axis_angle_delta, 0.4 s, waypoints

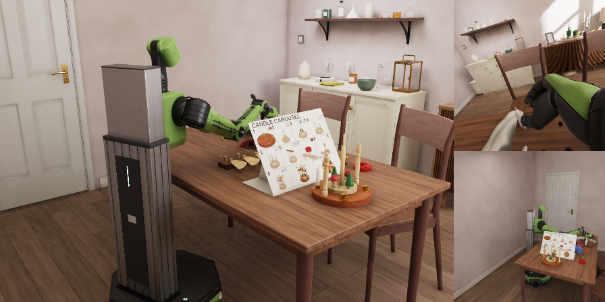R 836 -70 102, 49 56 -67, 79 -61 7, 26, tips 16 26 124, 24 67 125, 7 67 125, -10 41 65. Base. Camera -1302 -1259 672, 79 54 -30, 56 -83 -2

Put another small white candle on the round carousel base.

position: 0.5 0.5 -0.7; rotation: 0.18 0.12 0.98 0.1; gripper: 2.6; thumb: 0.0 0.0 0.0; middle: 0.0 0.0 0.0; ring: 0.0 0.0 -0.1
